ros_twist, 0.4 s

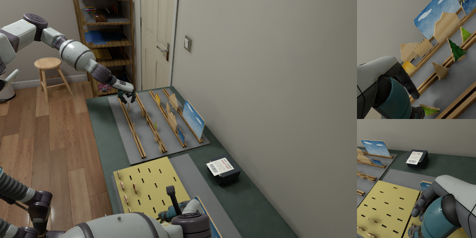R 747 -278 229, -53 39 -76, 82 46 -34, 19, tips 21 38 153, 30 78 154, 6 78 154. L 550 552 88, 8 19 -98, -98 -18 -12, 8, tips 21 -38 153, 24 -78 155, 9 -54 93. Base. Camera 685 -618 881, 13 77 -62, 99 -10 9

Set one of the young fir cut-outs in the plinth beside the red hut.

right_twist: {linear: {x: 0.000, y: 0.000, z: 0.000}, angular: {x: 0.00, y: 0.00, z: 0.00}}
right_gripper: {position: 0.019}
right_thumb: {thumb_x: 0.000, thumb_y: 0.000, thumb_z: 0.000}
right_index: {index_x: 0.000, index_y: 0.000, index_z: 0.000}
right_middle: {middle_x: 0.000, middle_y: 0.000, middle_z: 0.000}
left_twist: {linear: {x: 0.001, y: 0.000, z: -0.048}, angular: {x: 0.00, y: 0.00, z: 0.00}}
left_gripper: {position: 0.008}
left_thumb: {thumb_x: 0.000, thumb_y: 0.000, thumb_z: 0.000}
left_index: {index_x: 0.000, index_y: 0.000, index_z: 0.000}
left_middle: {middle_x: 0.000, middle_y: 0.000, middle_z: 0.000}
cmd_vel: {linear: {x: 0.000, y: 0.000}, angular: {z: 0.000}}
